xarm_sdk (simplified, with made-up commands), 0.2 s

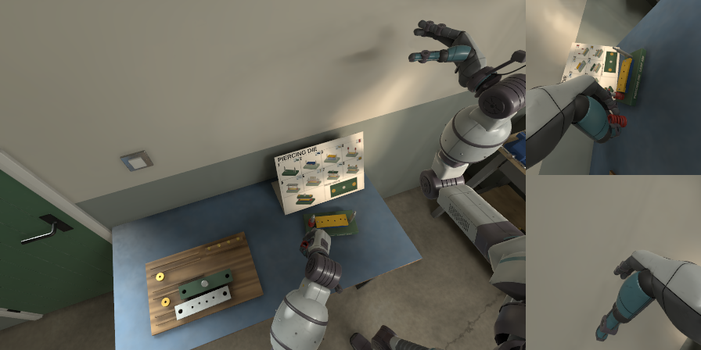R 622 -470 741, 93 35 0, 35 -93 6, 119, tips 21 -14 152, 30 130 154, 6 130 155. L 564 -24 140, 48 11 -87, -22 98 0, 18, tips 21 -37 153, 34 -75 154, 9 -77 154. Base. Camera 418 318 1156, 41 -37 -83, -71 -71 -3
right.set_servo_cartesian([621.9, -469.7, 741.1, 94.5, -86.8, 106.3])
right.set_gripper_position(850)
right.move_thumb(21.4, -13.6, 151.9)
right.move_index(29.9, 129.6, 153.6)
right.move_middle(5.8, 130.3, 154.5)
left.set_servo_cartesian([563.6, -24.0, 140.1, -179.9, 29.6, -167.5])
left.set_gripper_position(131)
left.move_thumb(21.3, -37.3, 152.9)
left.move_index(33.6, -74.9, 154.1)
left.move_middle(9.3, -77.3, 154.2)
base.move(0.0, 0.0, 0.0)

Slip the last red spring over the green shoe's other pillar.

right.set_servo_cartesian([621.6, -470.0, 741.3, 93.5, -86.8, 107.3])
right.move_thumb(21.2, -13.5, 151.9)
right.move_index(30.0, 129.5, 153.6)
right.move_middle(5.7, 130.2, 154.5)
left.set_servo_cartesian([551.8, -79.0, 149.1, -180.0, 29.5, -163.7])
left.set_gripper_position(23)
left.move_thumb(22.4, -52.0, 148.8)
left.move_index(32.0, -68.9, 152.2)
left.move_middle(8.4, -68.0, 150.7)
base.move(0.0, 0.2, 0.0)
